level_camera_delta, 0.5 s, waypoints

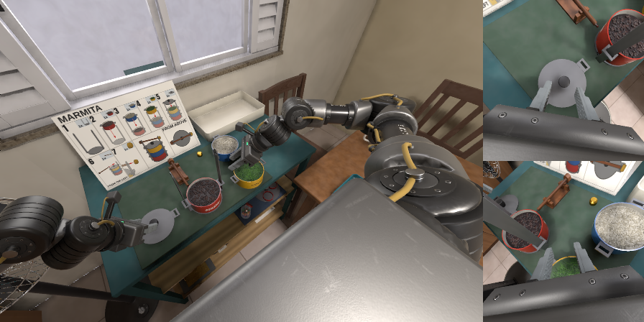R -33 519 434, -67 75 1, 3 2 100, 40. L -295 548 207, 12 87 48, 97 0 -23, 45. Base. Camera 621, 0 76 65, 100 0 0

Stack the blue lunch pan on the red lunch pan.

R521505532500566498500 L500500500 B500500500
